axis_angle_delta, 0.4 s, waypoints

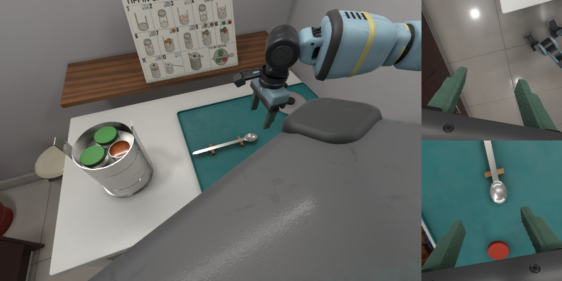R 372 -413 152, 0 1 -100, 94 -35 0, 72. L 368 339 318, 0 0 -100, -74 -67 0, 62. Base. Head -39 54. Camera 159 -46 568, 46 -37 -81, -63 -78 0

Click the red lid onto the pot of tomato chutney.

right position: -5.8 -11.2 -4.1; rotation: -0.01 -0.01 1.00 26.3
left position: 0.0 0.0 0.0
base: 0.0 0.0 0.0
